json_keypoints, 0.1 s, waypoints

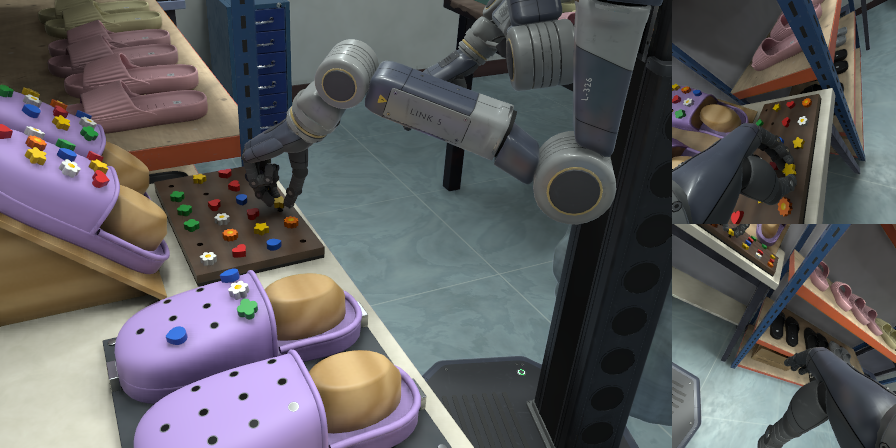R 139 -288 12, 0 0 -100, 100 0 0, 96, tips 15 -12 123, 21 106 124, 4 106 125, -13 107 122, -28 104 102. L 450 43 42, 0 0 -100, -85 53 0, 12, tips 15 -32 124, 23 -59 125, 7 -59 125, -9 -40 61, -21 -39 55. Base. Camera 456 934 523, -8 -86 -51, -100 9 1
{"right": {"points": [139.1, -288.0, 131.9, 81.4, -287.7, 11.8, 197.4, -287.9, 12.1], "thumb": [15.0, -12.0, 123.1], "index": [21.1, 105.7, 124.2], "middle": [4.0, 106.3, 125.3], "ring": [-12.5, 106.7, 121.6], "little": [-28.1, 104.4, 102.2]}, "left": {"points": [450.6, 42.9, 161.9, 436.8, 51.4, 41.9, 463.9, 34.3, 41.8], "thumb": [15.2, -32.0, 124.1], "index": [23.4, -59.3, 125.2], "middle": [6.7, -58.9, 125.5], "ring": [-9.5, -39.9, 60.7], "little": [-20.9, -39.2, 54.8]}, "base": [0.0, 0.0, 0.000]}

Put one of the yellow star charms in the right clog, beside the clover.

{"right": {"points": [138.8, -287.0, 132.6, 80.7, -287.0, 12.7, 196.7, -286.9, 12.5]}, "left": {"points": [452.4, 62.9, 201.9, 443.8, 68.1, 81.9, 460.7, 57.4, 81.9], "thumb": [15.7, -39.3, 122.4], "index": [23.3, -56.6, 124.4], "middle": [5.7, -55.7, 124.0], "ring": [-9.6, -40.1, 59.1], "little": [-20.8, -39.4, 53.8]}, "base": [-0.1, -0.1, 0.000]}
